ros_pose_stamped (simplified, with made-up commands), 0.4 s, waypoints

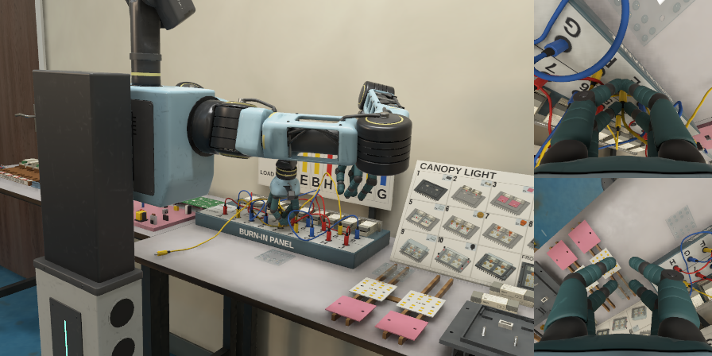R 361 -348 234, -17 12 -98, 57 82 0, 16, tips 19 -16 131, 19 16 131, -19 16 131, -19 -16 131. L 491 -75 85, 16 15 -98, -71 71 0, 0, tips 19 3 131, 19 -6 133, -19 -8 131, -19 8 131. Base. Camera -656 -821 504, 80 56 -22, 58 -81 3
right_pose: {position: {x: 0.3609, y: -0.3484, z: 0.2344}, orientation: {x: -0.298, y: -0.949, z: -0.031, w: 0.099}}
right_gripper: {position: 0.0158}
right_thumb: {thumb_x: 0.0186, thumb_y: -0.0164, thumb_z: 0.1312}
right_index: {index_x: 0.0186, index_y: 0.0156, index_z: 0.1313}
right_middle: {middle_x: -0.0186, middle_y: 0.0162, middle_z: 0.1314}
right_ring: {ring_x: -0.0186, ring_y: -0.0157, ring_z: 0.1311}
left_pose: {position: {x: 0.4914, y: -0.0745, z: 0.0846}, orientation: {x: -0.379, y: 0.919, z: 0.040, w: 0.102}}
left_gripper: {position: 0.0000}
left_thumb: {thumb_x: 0.0185, thumb_y: 0.0027, thumb_z: 0.1312}
left_index: {index_x: 0.0186, index_y: -0.0064, index_z: 0.1325}
left_middle: {middle_x: -0.0186, middle_y: -0.0080, middle_z: 0.1315}
left_ring: {ring_x: -0.0186, ring_y: 0.0079, ring_z: 0.1309}
base: {forward: 0.0000, left: 0.0000, turn_left: 0.000}

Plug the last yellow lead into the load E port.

right_pose: {position: {x: 0.3618, y: -0.3485, z: 0.2341}, orientation: {x: -0.298, y: -0.949, z: -0.031, w: 0.099}}
right_gripper: {position: 0.0159}
right_thumb: {thumb_x: 0.0186, thumb_y: -0.0158, thumb_z: 0.1315}
right_index: {index_x: 0.0186, index_y: 0.0158, index_z: 0.1314}
right_middle: {middle_x: -0.0186, middle_y: 0.0163, middle_z: 0.1315}
right_ring: {ring_x: -0.0186, ring_y: -0.0158, ring_z: 0.1312}
left_pose: {position: {x: 0.4917, y: -0.0745, z: 0.0745}, orientation: {x: -0.379, y: 0.919, z: 0.039, w: 0.100}}
left_thumb: {thumb_x: 0.0185, thumb_y: -0.0216, thumb_z: 0.1148}
left_index: {index_x: 0.0186, index_y: 0.0320, index_z: 0.1030}
left_middle: {middle_x: -0.0186, middle_y: 0.0280, middle_z: 0.1051}
left_ring: {ring_x: -0.0186, ring_y: -0.0271, ring_z: 0.1059}
base: {forward: 0.0000, left: 0.0001, turn_left: 0.000}
